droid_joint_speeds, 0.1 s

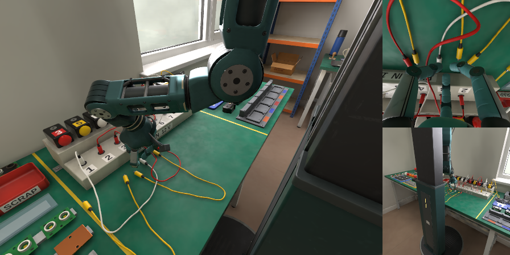R joints -33 -5 88 -27 -106 -30, 322 81 42, 23 1 -97, 40 91 11, 18, tips 0 -18 152, 15 9 153, -15 9 153. Torso joints 830. Base. Camera -44 304 442, 48 -66 -58, -80 -59 2

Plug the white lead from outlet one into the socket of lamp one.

[0.13, -0.05, -0.20, 0.05, 0.27, 0.25, 0.87, 0.000, 0.000, 0.000, 0.000, 0.000, 0.000, 0.000, 0.000, 0.000, 0.000, 0.000, 0.000, 0.00]
